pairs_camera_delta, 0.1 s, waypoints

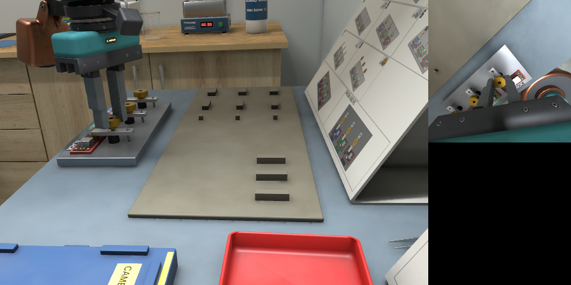R -147 -37 570, 5 92 38, -56 34 -76, 24. Camera 230, -5 -92 -38

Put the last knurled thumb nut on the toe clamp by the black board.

position x=+0 y=+1 z=+0 rotation rx=+2.7 ry=+42.4 rz=+18.1 grip=-6
